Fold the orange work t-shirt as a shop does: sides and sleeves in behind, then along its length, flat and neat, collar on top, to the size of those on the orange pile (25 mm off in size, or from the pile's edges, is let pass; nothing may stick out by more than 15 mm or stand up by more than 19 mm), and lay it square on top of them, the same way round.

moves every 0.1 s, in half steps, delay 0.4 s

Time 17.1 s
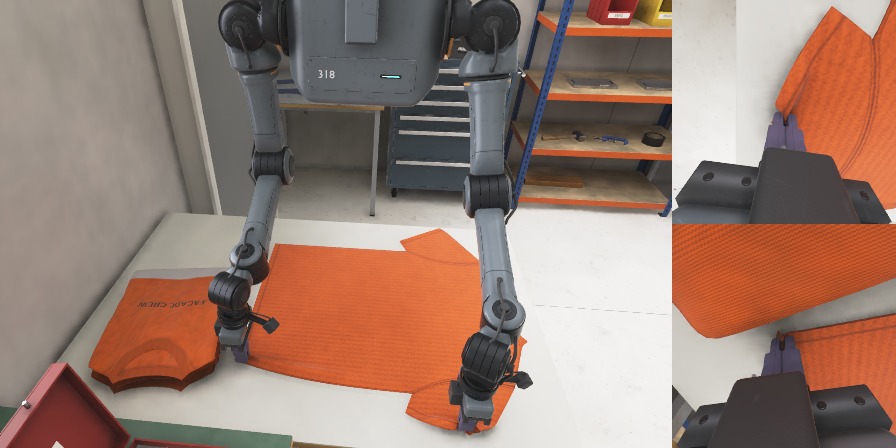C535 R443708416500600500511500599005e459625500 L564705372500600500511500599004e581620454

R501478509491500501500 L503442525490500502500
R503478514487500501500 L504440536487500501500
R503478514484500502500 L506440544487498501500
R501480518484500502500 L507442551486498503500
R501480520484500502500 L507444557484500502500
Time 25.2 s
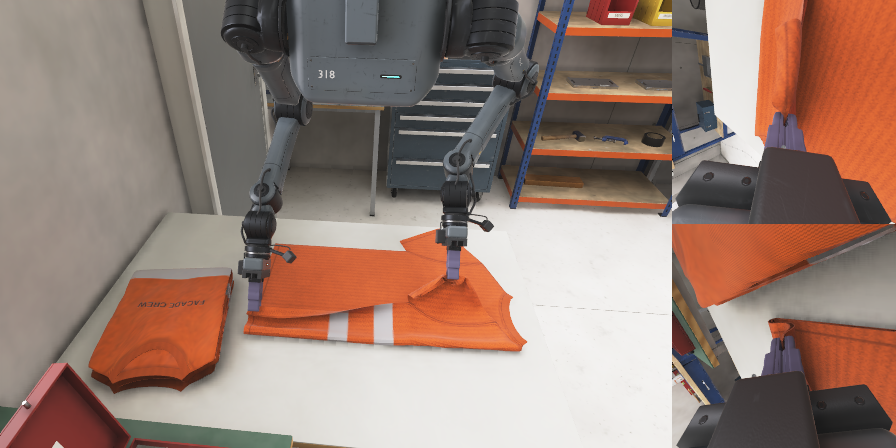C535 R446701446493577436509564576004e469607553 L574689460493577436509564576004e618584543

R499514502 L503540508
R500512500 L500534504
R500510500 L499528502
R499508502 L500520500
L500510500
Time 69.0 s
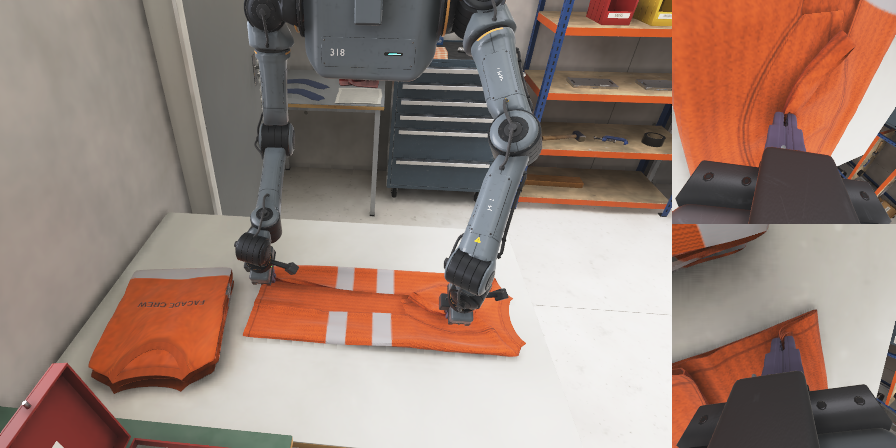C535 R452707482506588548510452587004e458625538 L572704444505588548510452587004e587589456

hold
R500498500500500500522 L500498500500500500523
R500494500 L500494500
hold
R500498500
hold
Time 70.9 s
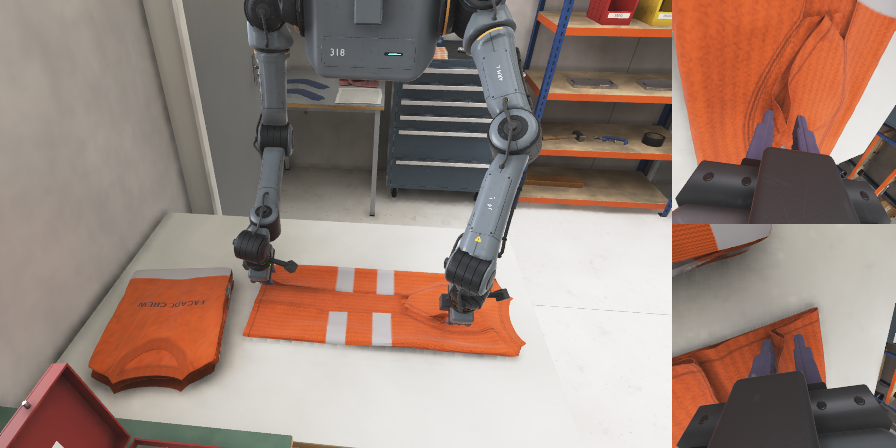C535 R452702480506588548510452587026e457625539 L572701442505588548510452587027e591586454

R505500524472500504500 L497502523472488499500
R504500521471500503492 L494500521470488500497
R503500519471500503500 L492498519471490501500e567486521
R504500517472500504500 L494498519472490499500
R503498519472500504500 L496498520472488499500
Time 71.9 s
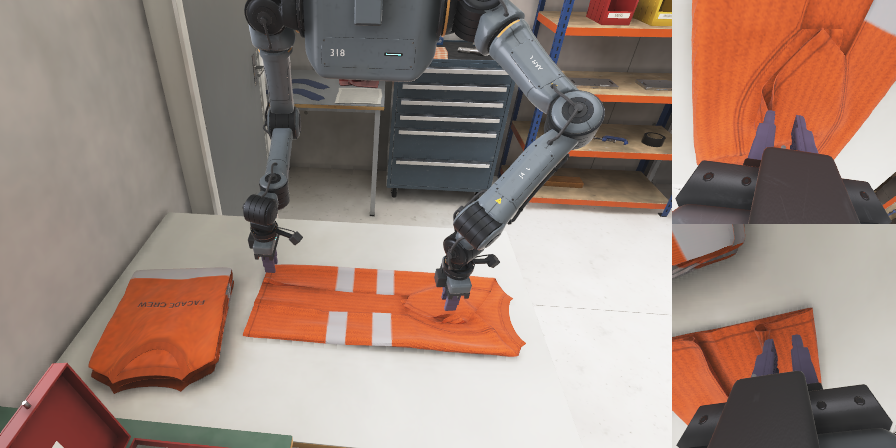C535 R453698487501599510511490599016e463622569 L570697448502599510495490599020e623580463

R503498510484500502500 L499498513483494499500
R501500503495500502497
R499500497500500500497
R499500497500500500497
R502500501500500500497 L500500500
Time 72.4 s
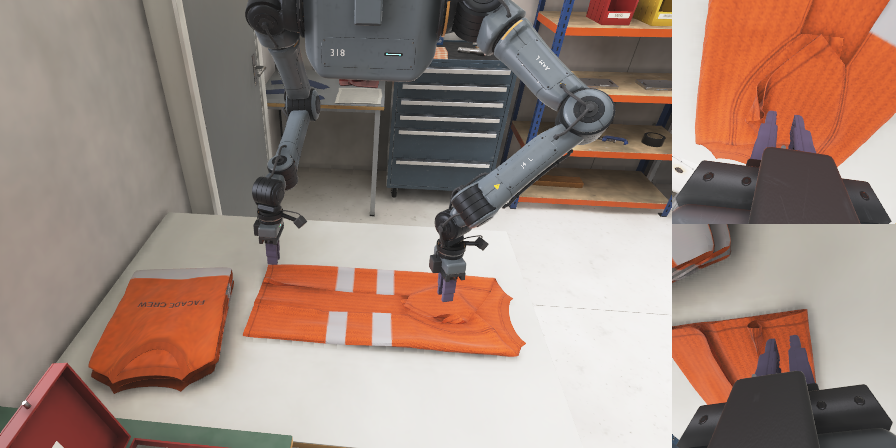C535 R454697492499599485511515598016e477614583 L569696454502599485485515598020e629582469

hold
hold
hold
hold
R498506499 L501506498
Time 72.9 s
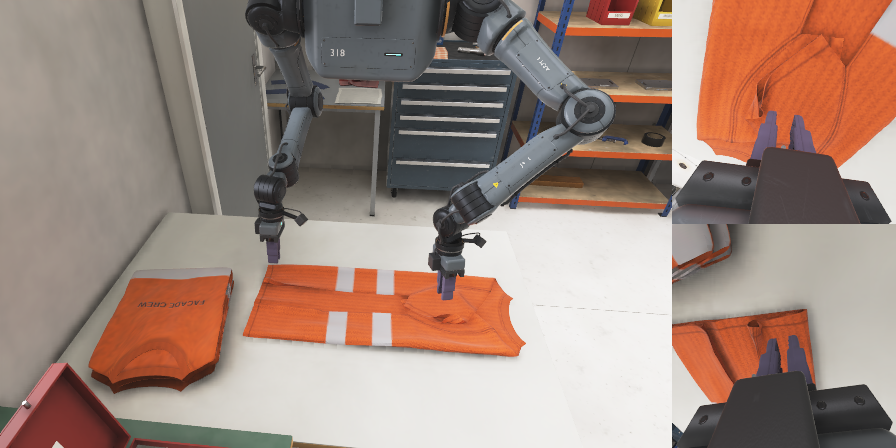C535 R455697492498599484511516598013e476614583 L569696454503599484485516598020e629582469

R498512499 L503512497500502500500
R499518497 L505520498
R500524496 L505524498500504500500
R498528495 L506528496500504500500
R498528495 L506530496500504500500
R497526497 L505530498500506500500
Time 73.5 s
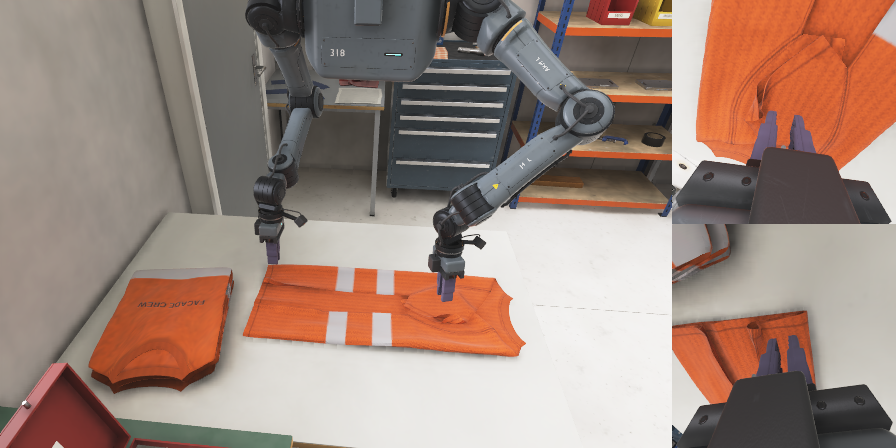C535 R454699491498599484511516598013e477615582 L569698453502599484486516598020e629583469

R497526497 L506526496e491506496
R499520497 L506520496500502500500
R499514497500500500508 L503514497500502500505
R500506496 L502508496
R499504493500500500516 L503504493500500500512
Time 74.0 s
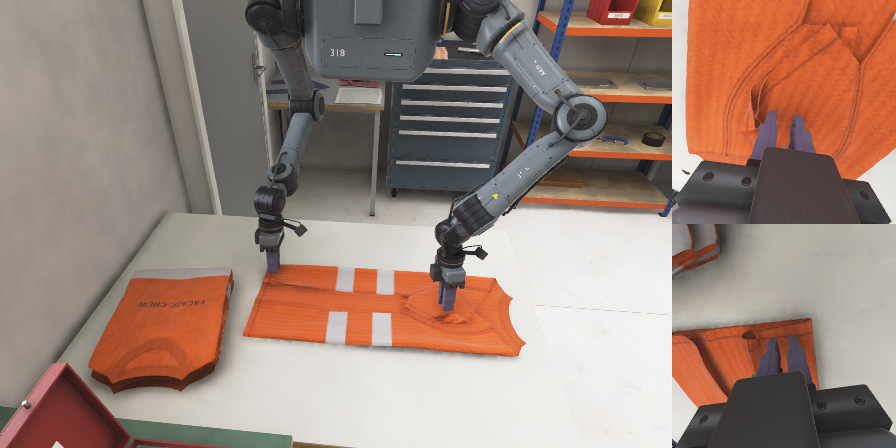C535 R454707490498599484511516598013e478616578 L571706452502599484490516598020e626585469

R499504491503500499500 L502504490
R499504493504500500523 L502506496502500501507
R499506497506500500500 L503504493504500500500
R500506500507500499507 L502506496504500500507
R500506496 L503506493503500499500
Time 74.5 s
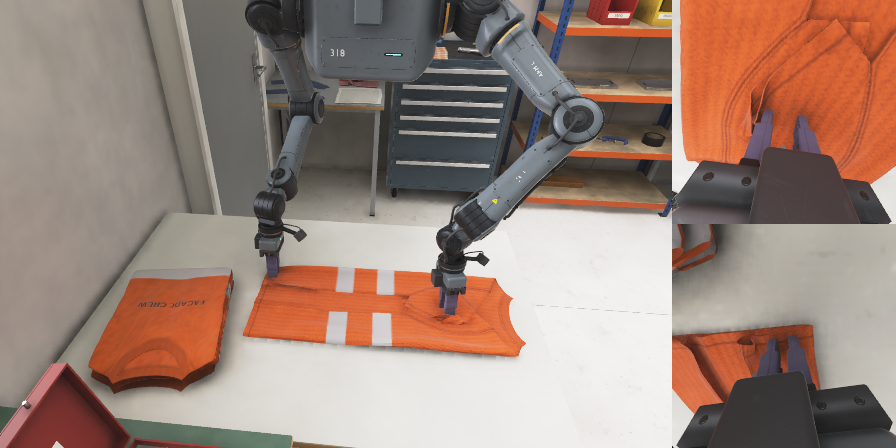C535 R453708488498599485511516598018e477617576 L571708450501599484491516598032e626585468

R500506496504500500508 L502506494504500500507
R499506493 L503504493
R499506493503500499507 L502506494502500501507
R500506494 L503504493
R500506496502500501507 L502504494503500499507
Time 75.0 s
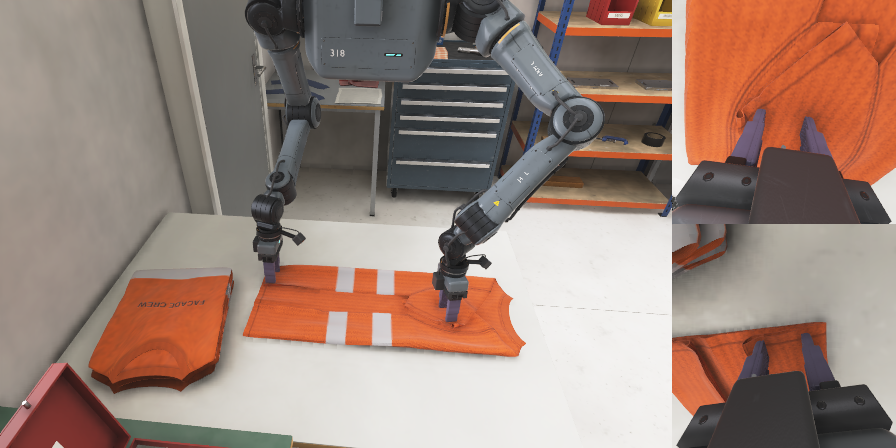C535 R453708486499599490511510599049e474620572 L571708448501599489491512599051e624585467

R500504494 L504504491
R499506493500500500508 L501504492500500500507
R499506493501500498500 L501504492
R500504494501500498507 L502504494500500500507
R499504491 L504504491
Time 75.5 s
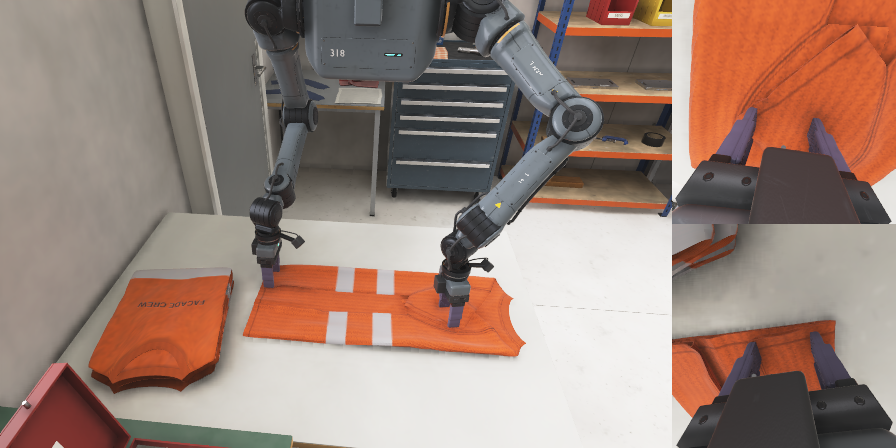C535 R453708484499600493511507599065e472621570 L572708446501600492491508599067e623585466

R500506494500500500507 L502506494500500500506
R499504493 L501504492
R499504493500500500507 L501504492500500500507
R499504493 L502504490
R500504494 L502504494
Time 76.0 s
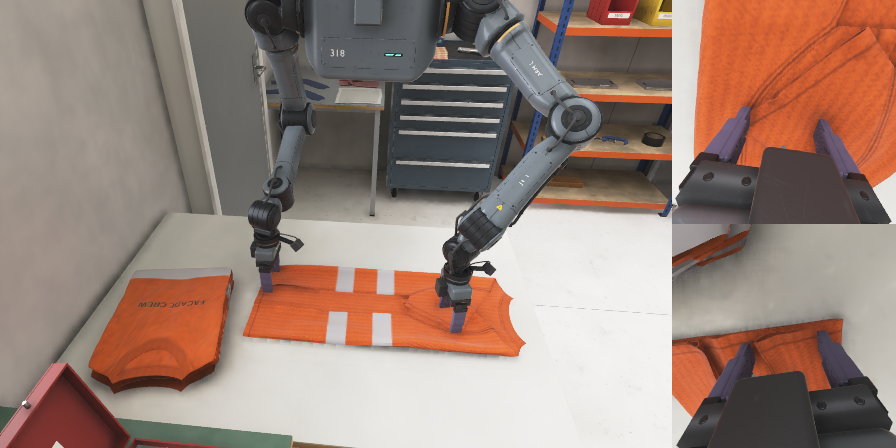C535 R452708482500600495511505599086e471622567 L572708444500600494491506599086e622585466

hold
L502504496
hold
hold
R501490498 L502490496
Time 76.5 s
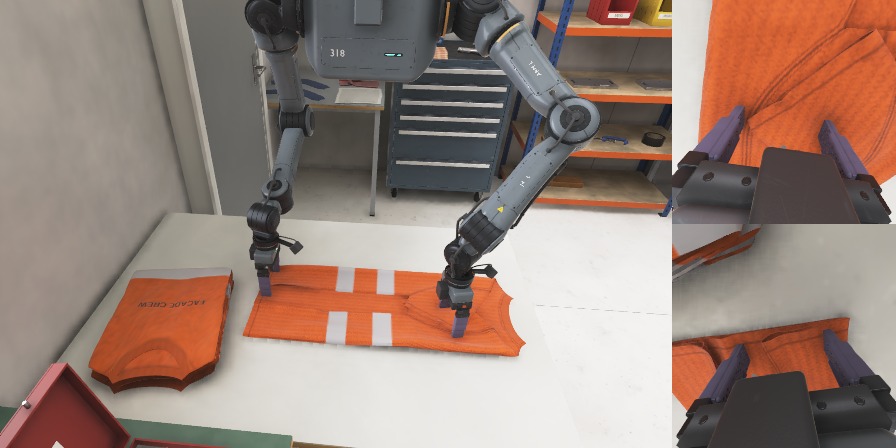C535 R452709480500600496511504599094e470622565 L572708443500600495491505599094e622585465

R501476498 L502476496
R501470498 L503470499
R501470498 L498470499
R504480491 L491478496501502498500
R508488480500500500495 L482488491501504498495e485492485
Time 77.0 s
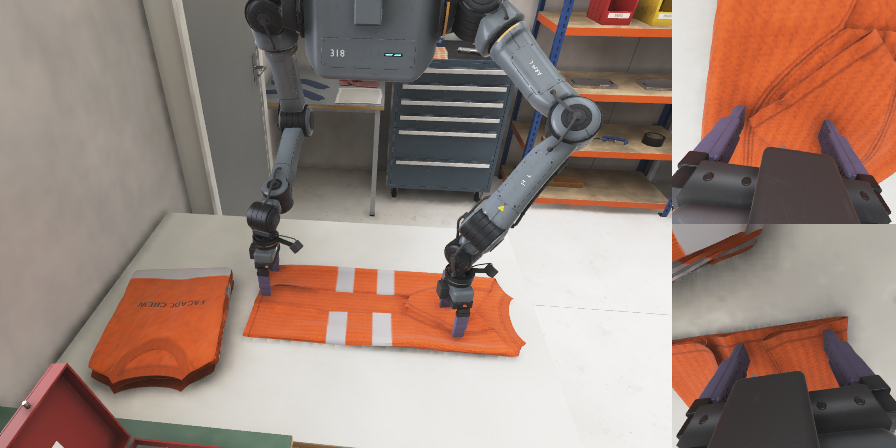C535 R452706480500600496511504599094e470622566 L572705442500600494491506599094e623584465

R516490466 L471492486500504500500
R522488457502500501491 L464490481502504501491
R528486449 L455486477503506499500
R529482440503502499486 L448482474503508499486
R531480435 L442482472502508501500
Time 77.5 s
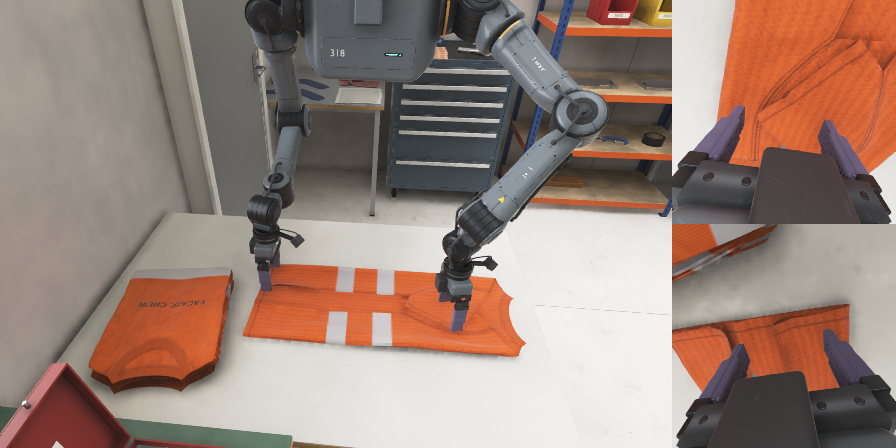C535 R454701475500600495511505599094e467623564 L568700440500600494493506600094e622581463

R536480428500502500495 L441480469502510501495
R538480427502502501500 L439480471503510499500
R539478425503502499495 L437480470503510499495
R537478426 L436478467502510501500
R538478429501502498496 L439480469502510501495e437490479
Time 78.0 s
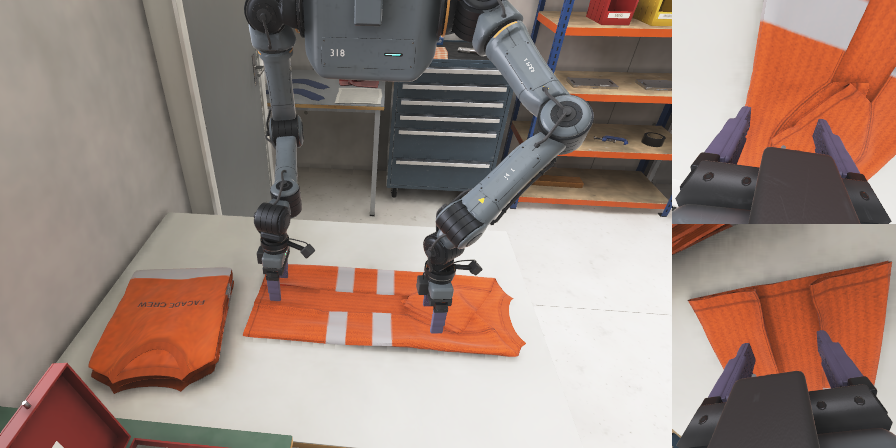C535 R463696459499600497513503599074e463625548 L554695433500600497501503600075e610581457

R535480435503502499500 L444482473503508499500
R532482437502502501496 L448482474503508499497
R526484446 L453484477500506500500
R524486456 L460488481500506500500
R518490466501500498500 L469492487502506501500
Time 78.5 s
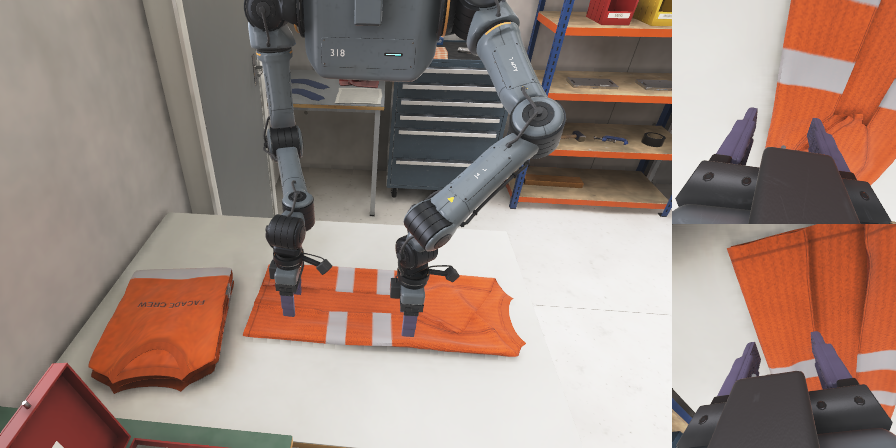C535 R474690439500600499515501599065e465624527 L537690425500600499510501599065e593580451

R514492476 L478494491
R507496488 L490496494
hold
hold
R500500500
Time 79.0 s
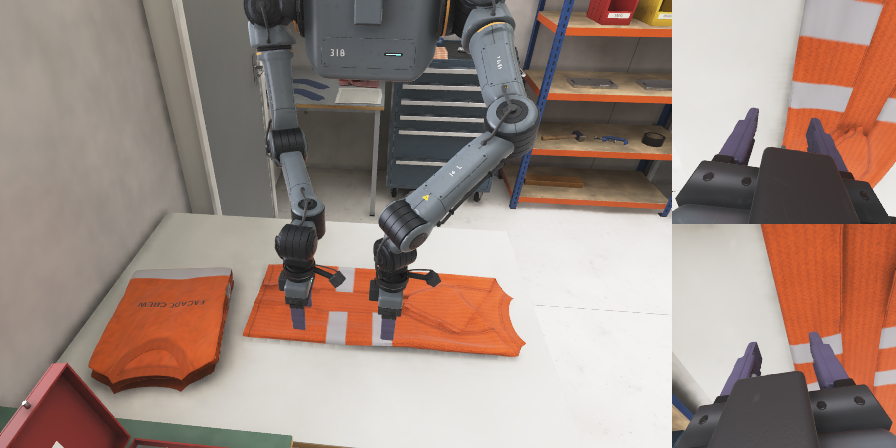C535 R479686427500600500515500599061e468620515 L527686420500600500515500599062e582579449

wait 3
R501502498 L501502498
hold
L500500500
hold
hold
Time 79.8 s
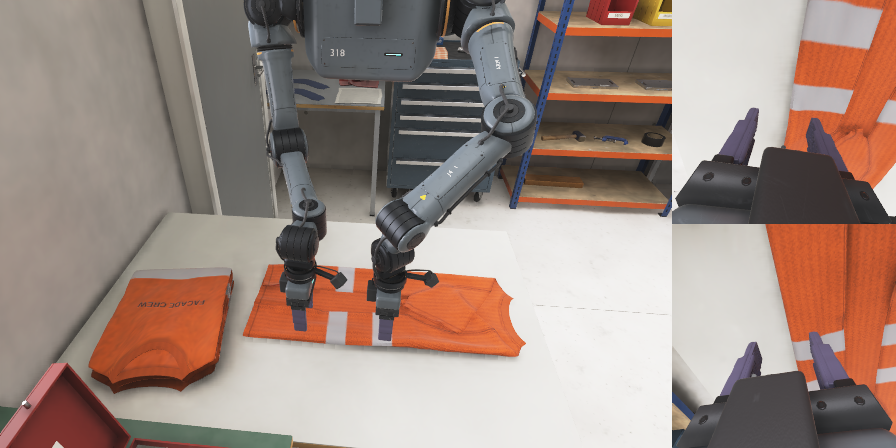C535 R480686427500600500515500599061e468620514 L527686419500600500515500599062e582578449

B501501498
B501503494
B501507487
B501512480
B502516473
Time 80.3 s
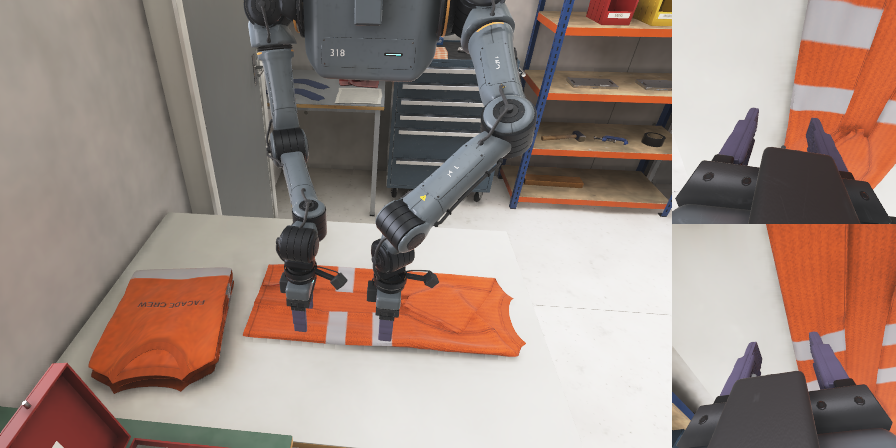C535 R480686427500600500515500599061e468620514 L526686419500600500515500599062e582578449

B502519466
B503522460
B503525455
R500500500 B504528449
B505532443
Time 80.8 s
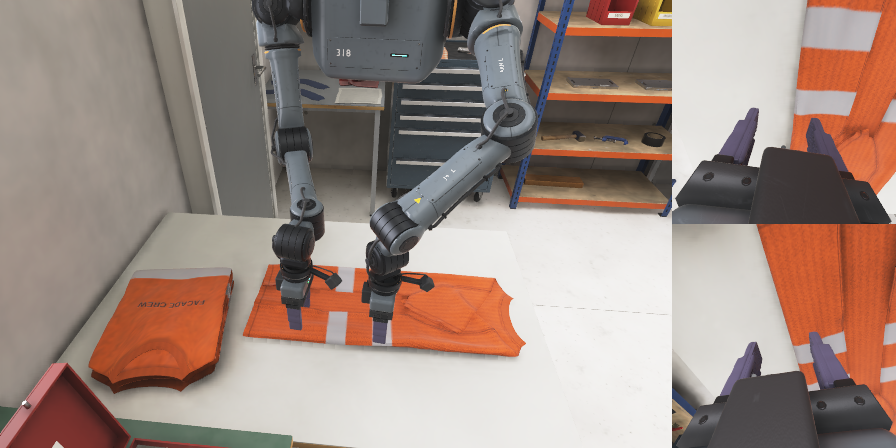C535 R476686428500600500524500597061e473620517 L522686417500600500524500597062e580578442

B505535439
B506536435
B506538430
B507541426
B507542424
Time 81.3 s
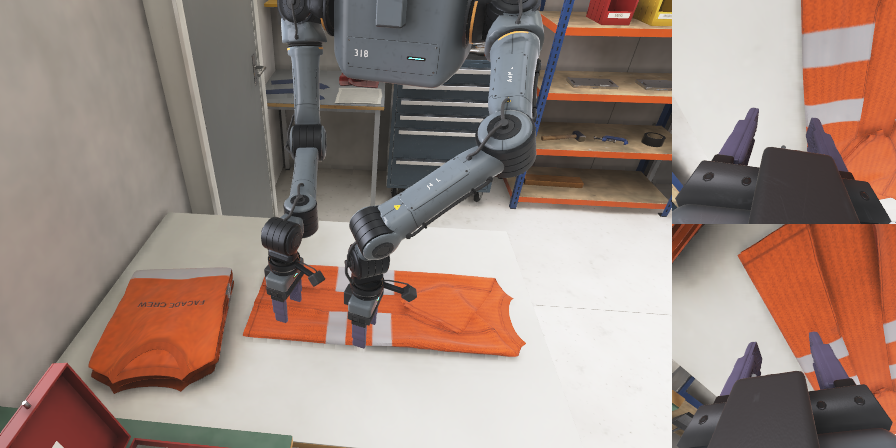C535 R469686435500600500543500590061e484620522 L512686414500600500543500590062e574578427

B507543422
B508545420
B508546418
B508545418
B508545418
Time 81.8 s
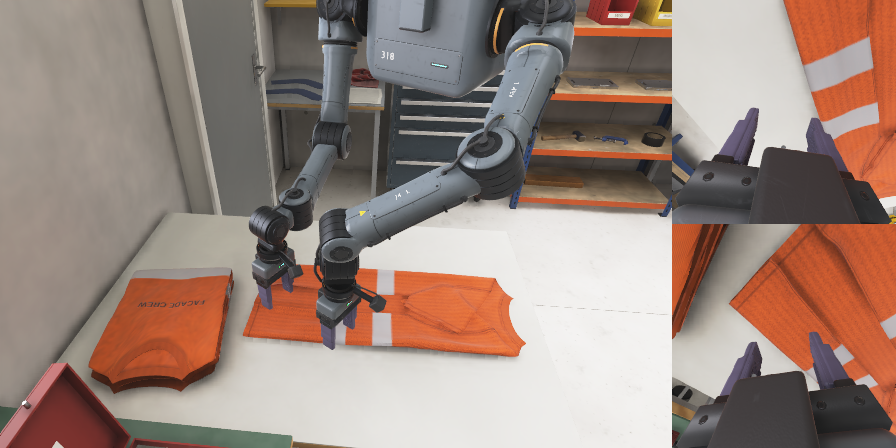C535 R462686446500600500567500574061e500620525 L497686414500600500567500574062e559578408

B508545419
B507545420
B507544421
R500500500 B507542423
B507541426
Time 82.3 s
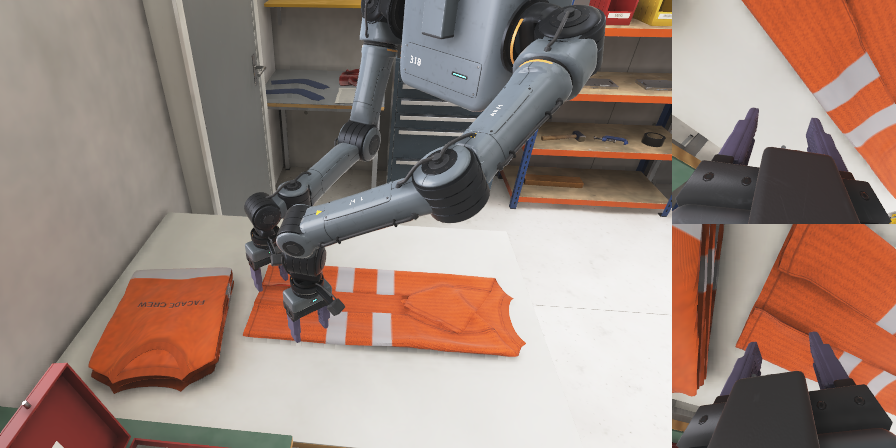C535 R457686459500600500587500549061e519620522 L480686418500600500587500549062e538579393

B507539429
B506537433
B505535438
B505532443
B504529447
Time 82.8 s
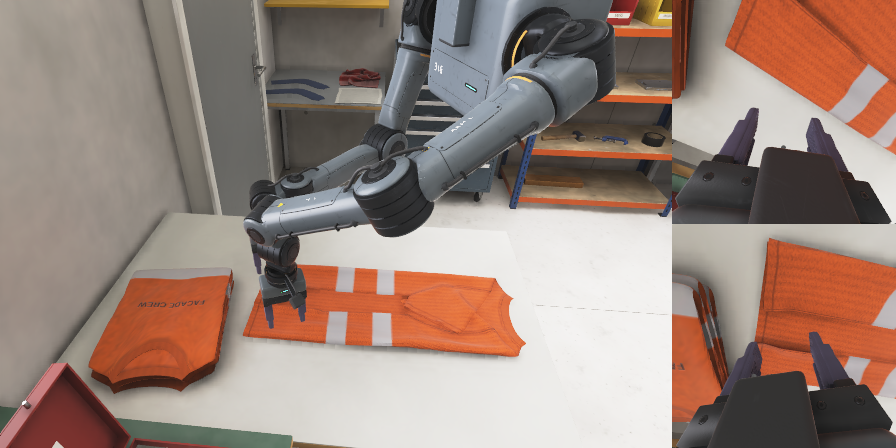C535 R457686473500600500598500522061e534620515 L467686426500600500598500522062e515578386

B504526453
B503523459
B502519465
B502516472
B502512479
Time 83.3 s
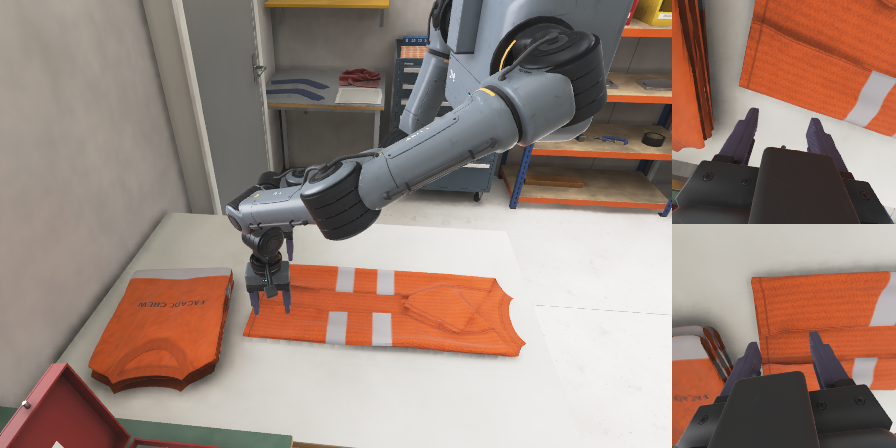C535 R459686482500600500600500500061e544620507 L459686435500600500600500500062e498578385

B501508485
B500505492
hold
hold
hold
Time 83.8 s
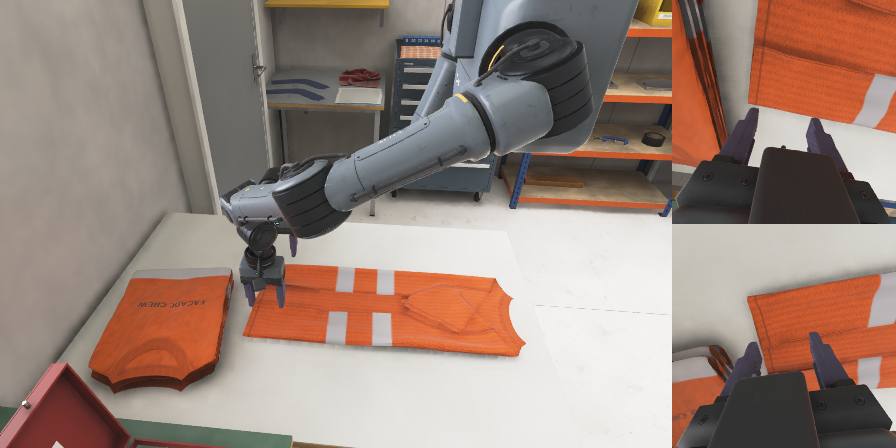C535 R461686486500600500600500490061e548620503 L456686439500600500600500490062e489578386

hold
hold
R496514500500500500494 L493514501500500500494
R488528503500500500490 L487526505500500500490
R485530504 L485530508
